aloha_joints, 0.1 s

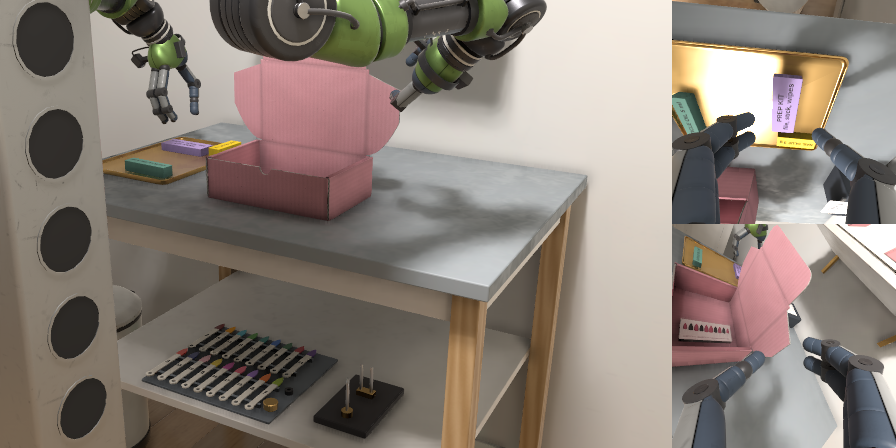R joints 26 -5 100 43 -109 -38, 493 -203 976, 64 69 -35, 66 -26 70, 41, tips 0 -30 145, 12 29 147, -12 29 147. L joints 21 19 64 31 -52 152, 615 339 846, 0 -24 -97, 100 -1 0, 62, tips 0 40 145, 12 -40 147, -12 -39 147. Torso joints 742. Base. Camera -609 -677 1170, 83 45 -34, 48 -88 2
[0.358, 0.335, 1.115, 0.541, -0.900, 2.646, 0.49, 0.000, 0.040, 0.145, 0.012, -0.040, 0.147, -0.012, -0.039, 0.147, 0.455, -0.083, 1.754, 0.758, -1.895, -0.665, 0.33, 0.000, -0.030, 0.145, 0.012, 0.029, 0.147, -0.012, 0.029, 0.147, 0.742, 0.000, 0.000, 0.000]

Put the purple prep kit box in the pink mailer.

[0.340, 0.343, 1.029, 0.560, -0.820, 2.623, 0.42, 0.000, 0.035, 0.145, 0.012, -0.035, 0.146, -0.012, -0.034, 0.147, 0.455, -0.083, 1.753, 0.759, -1.894, -0.665, 0.33, 0.000, -0.030, 0.145, 0.012, 0.029, 0.147, -0.012, 0.029, 0.147, 0.742, 0.000, 0.000, 0.000]
